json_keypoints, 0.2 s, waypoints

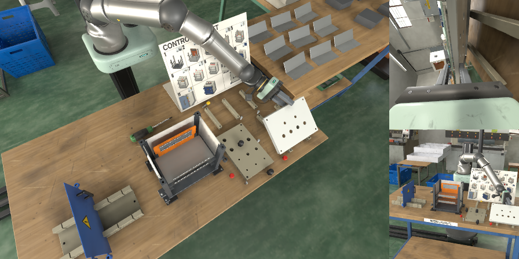R 739 502 107, 91 36 -19, -21 0 -98, 25. Base. Camera 935 -81 750, -40 26 -88, 52 86 2
{"arm": {"points": [629.4, 459.8, 130.3, 743.8, 502.4, 128.9, 734.5, 502.5, 85.1]}, "base": [0.0, 0.0, 0.000]}

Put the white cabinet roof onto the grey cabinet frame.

{"arm": {"points": [634.9, 459.3, 136.1, 749.3, 501.9, 134.9, 740.1, 501.9, 91.3]}}
